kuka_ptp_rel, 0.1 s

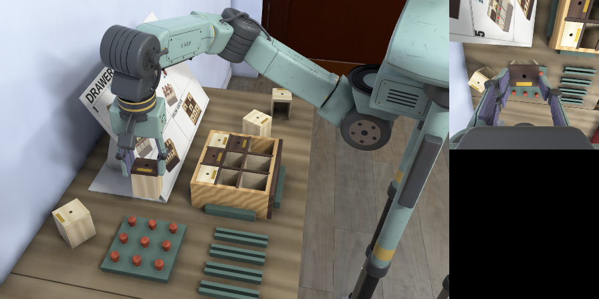R joints -3 115 -74 83 -70 109 -17, 572 386 170, 7 -4 -100, -94 -34 -5, 51. Torso joints 579. Base. Camera 167 852 720, 34 -68 -65, -89 -45 0

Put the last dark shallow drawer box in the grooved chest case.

PTP_REL {A1 2.10, A2 -1.42, A3 3.28, A4 4.83, A5 0.49, A6 0.81, A7 -5.72}
GRIP(41.3)
SET_torso({t1 -0.8})
